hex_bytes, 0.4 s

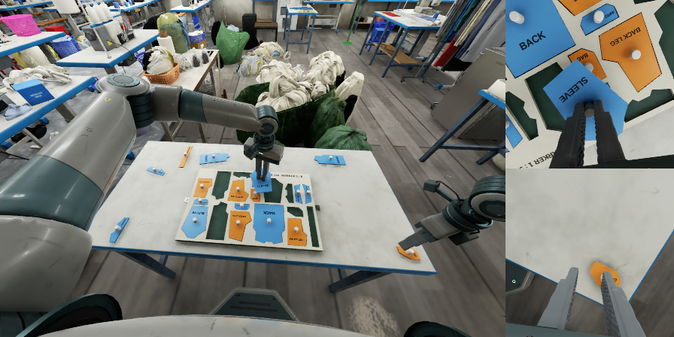R 480 555 181, 0 100 0, 97 0 26, 32. L 35 551 437, -1 100 0, -92 -1 40, 13. Base. Head 4 49. Camera 626, 0 75 66, 100 0 0

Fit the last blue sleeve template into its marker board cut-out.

7738D78BC800800800BF27D165A948808805A11FFF800800800800800
